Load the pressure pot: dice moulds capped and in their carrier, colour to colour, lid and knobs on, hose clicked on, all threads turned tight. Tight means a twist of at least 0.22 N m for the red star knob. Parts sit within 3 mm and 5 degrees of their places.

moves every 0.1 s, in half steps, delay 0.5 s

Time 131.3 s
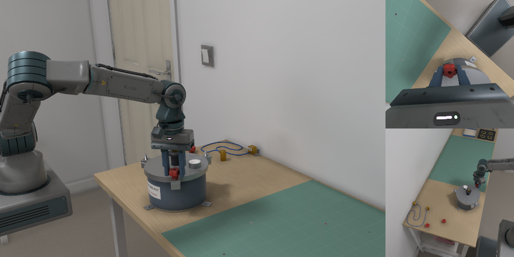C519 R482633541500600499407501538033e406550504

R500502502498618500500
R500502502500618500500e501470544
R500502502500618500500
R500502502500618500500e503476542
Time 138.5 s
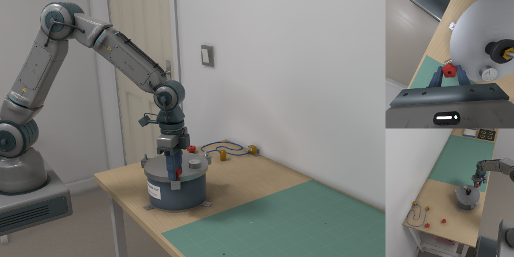C519 R482633540500600499545501589033e413524562

R502500504500618500500
R502500504500618500500
R502500504500618500500
R502500504500618500500
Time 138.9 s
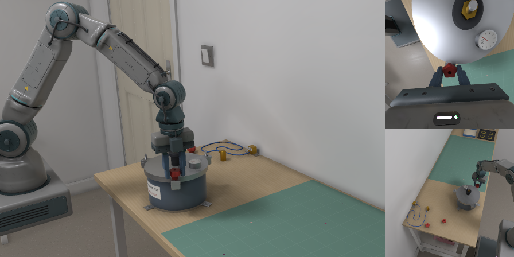C519 R482633540500600499597500523033e414525569

R502500504500618500500
R502500502500618500500
R502500502500616500500
R502500502500604500500
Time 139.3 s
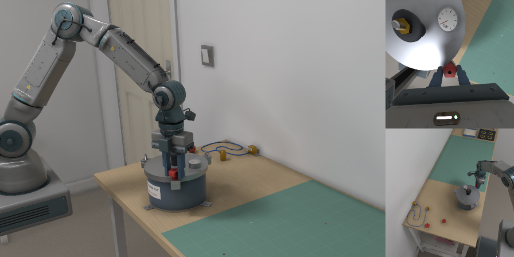C519 R481633540500600499580500440033e416527574

R502500502500578500500
R502500502500516500500
R502500502500452500511
R502500502500408500500
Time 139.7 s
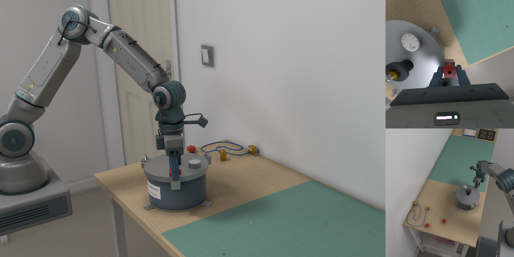C519 R481633541500600499505499400033e418529582

R502500502500386500500
R500500498500380500500
R500500498500380500500
R500500500500380500500
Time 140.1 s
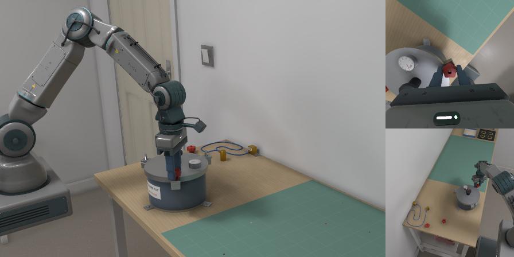C519 R481633541500600499471499404033e420532587

R500500500500380500500
R500498500500380500500
R500500500500380500500
R500500500500380500500
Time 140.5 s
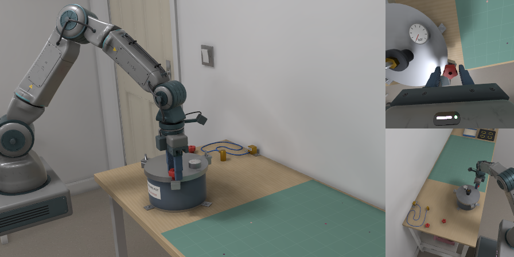C519 R482633541500600499550499414044e418529580

R500500500500380500500
R500500500500380500500
R500500502500380502500
R500500500500380502500
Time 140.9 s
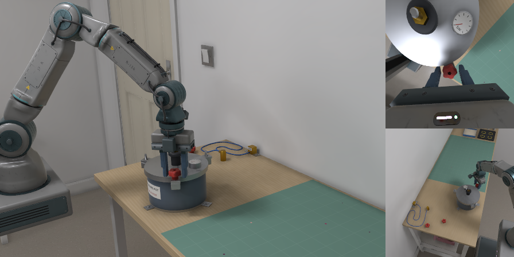C519 R482633541500600498599500485044e415526573

R500500500500380500500
R498500500500380500500
R498500500500380500500
R500500500500380500500
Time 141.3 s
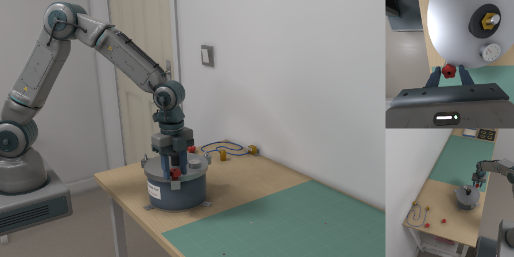C519 R482633541500600499574501567044e414525567

R500500500500380500500e492500465
R500500500500380500500
R500500500500380500500
R500500500500380500500
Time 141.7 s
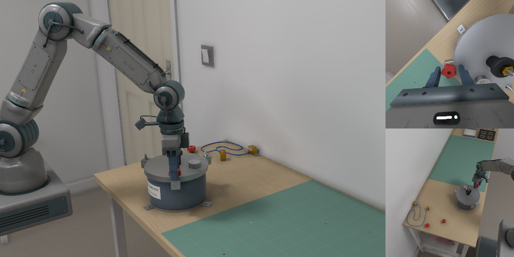C519 R482633541500600498495502600044e412524561

R500500500500382500500
R500500500500382500500
R500500500500382500500
R500498500500396500500
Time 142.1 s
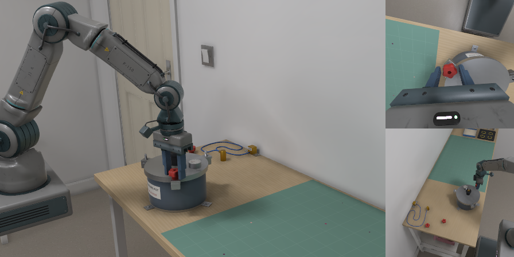C519 R482633541500600499419501559044e411524554

R498500500500416500500
R498500500500450500500
R500500500
hold
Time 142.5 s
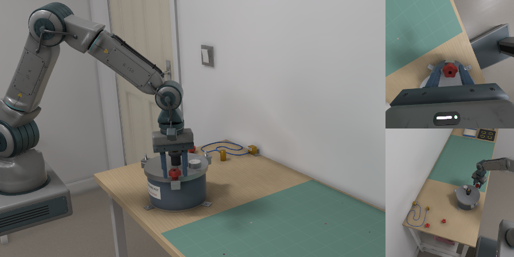C519 R482633541500600499403500475044e410525548

hold
R500500500500534500483
R500500500500570500500
R500500502500596500500
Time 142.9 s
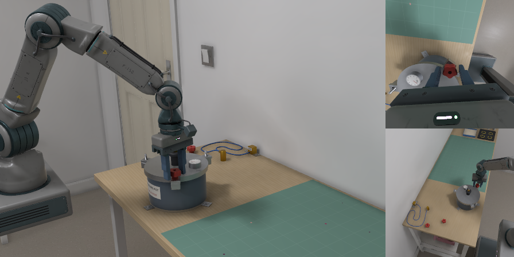C519 R482633541500600499428499431044e409526543

R500500502500610500500
R500500502500616500500
R500500502500618500492
R500500502500618500500
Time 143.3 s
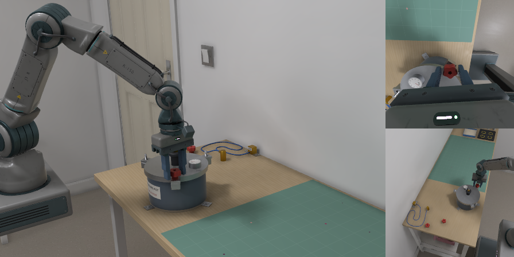C519 R482633541500600499417499444034e409526544

R500500502500618500500
R500500502500618500500
R502500502500618500500
R502500502500618500500
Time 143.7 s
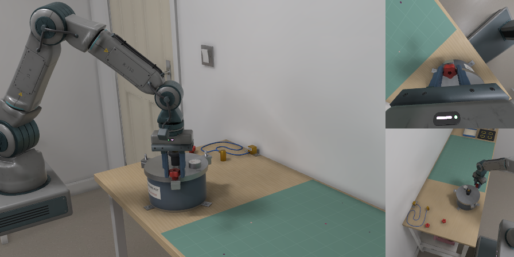C519 R482633541500600499402500521034e410525550

R502500502500618500500
R502500502500618500500
R502500502500618500500e505502522
R502500502500618500500
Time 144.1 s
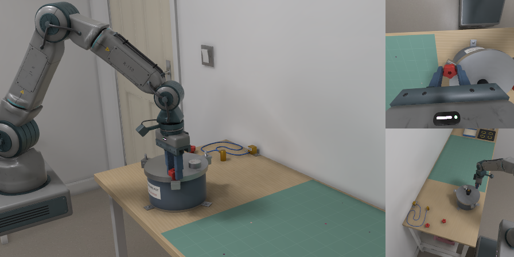C519 R482633541500600499453501588034e411524556

R502500502500618500500
R502500502500618500500
R502500502500618500500
R502500502500618500500
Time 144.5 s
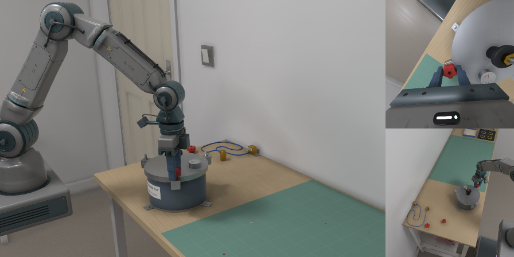C519 R482633541500600499537501593034e413525562

R502500502500618500500
R502500502500618500500
R502500502500618500500
R502500502500618500500
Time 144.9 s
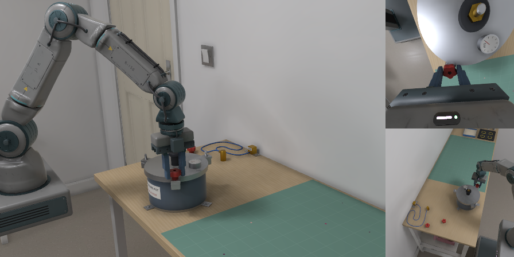C519 R482633541500600499595500531034e414525567

R500500502500620500500
R500500502500618500500
R500500502500616500500
R500500502500604500500
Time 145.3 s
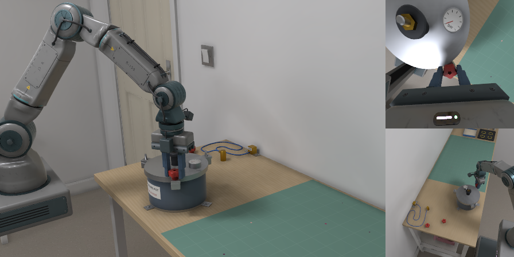C519 R482633541500600499585500447034e416527574

R500500502500578500500
R500500502500516500500
R500500502500452500511
R500500502500412500500
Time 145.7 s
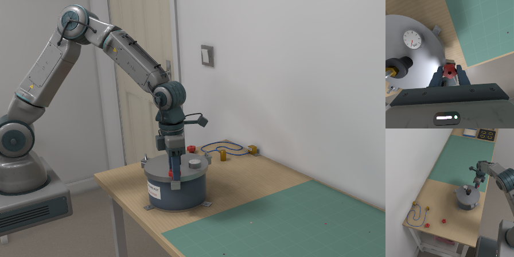C519 R482633541500600499514499401034e418529582

R500500502500394500500
R500500500500388500500e487484459
R500500498500388500500
R500498498500388500500
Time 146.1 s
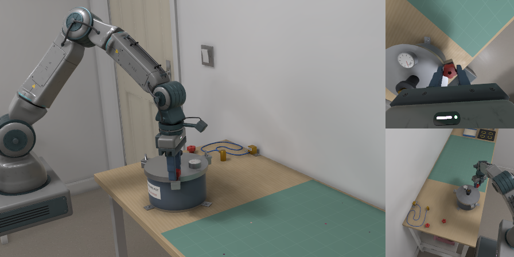C519 R481633541500600499480499402034e420531586

R500498500500388500500
R500500500500388500500
R500500500500388500500
R500500500500388500500
